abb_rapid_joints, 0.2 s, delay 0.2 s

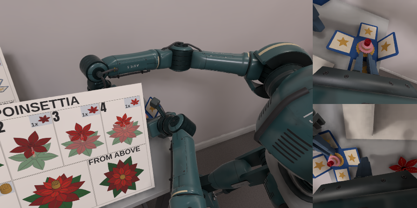R joints 85 15 -78 52 -96 102 -90, 575 -129 50, -15 -1 -99, 79 60 -12, 0. L joints 72 10 -92 101 -148 51 54, 448 -171 16, 47 -63 -61, -80 -60 0, 13. Torso joints 329. Base. Camera 456 326 539, -5 -75 -65, -100 -1 10
T_ROB_R: MoveAbsJ [85.0,14.7,-78.1,52.1,-95.7,102.5,-89.9], vmax, fine, tool0;
T_ROB_R: g_MoveTo 0.0;
T_ROB_L: MoveAbsJ [71.6,9.6,-91.9,101.4,-148.5,51.3,54.0], vmax, fine, tool0;
T_ROB_L: g_MoveTo 12.7;
Set_torso [329.1];
Set_base [0.0,0.0,0.0];

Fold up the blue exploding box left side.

T_ROB_R: MoveAbsJ [83.3,15.9,-78.5,54.5,-96.1,101.1,-88.9], vmax, fine, tool0;
T_ROB_R: g_MoveTo 3.7;
T_ROB_L: MoveAbsJ [71.6,9.5,-92.1,101.0,-148.1,51.3,53.8], vmax, fine, tool0;
Set_base [-0.1,0.2,0.0];
